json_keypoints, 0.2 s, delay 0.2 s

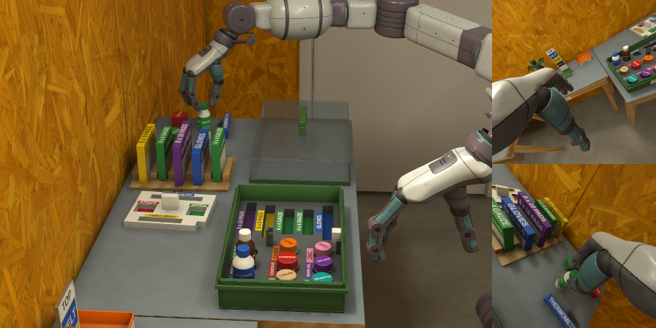R 886 -534 113, 0 0 -100, 95 31 0, 23, tips 21 36 153, 30 79 155, 6 80 155. L 544 500 273, 0 0 -100, -100 0 0, 119, tips 21 14 152, 30 -130 154, 6 -130 154. Base. Camera 847 1506 913, -3 -90 -44, -100 5 -2
{"right": {"points": [886.3, -534.0, 233.0, 865.8, -540.9, 113.0, 906.8, -527.6, 113.0], "thumb": [21.4, 35.9, 153.3], "index": [29.9, 79.0, 155.1], "middle": [5.6, 79.9, 154.6]}, "left": {"points": [543.8, 499.6, 392.8, 474.3, 499.6, 272.8, 613.3, 499.6, 272.8], "thumb": [21.5, 13.7, 151.9], "index": [29.9, -129.6, 153.6], "middle": [5.8, -130.1, 154.5]}, "base": [0.0, 0.0, 0.000]}

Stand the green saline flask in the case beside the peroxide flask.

{"right": {"points": [886.4, -534.1, 229.6, 876.6, -537.4, 109.6, 896.2, -531.1, 109.6], "thumb": [21.4, 41.3, 153.3], "index": [29.9, 69.8, 155.1], "middle": [5.6, 74.3, 154.2]}, "left": {"points": [543.6, 499.8, 392.9, 474.0, 499.9, 272.9, 613.0, 499.7, 272.8]}, "base": [-0.1, -0.1, 0.000]}
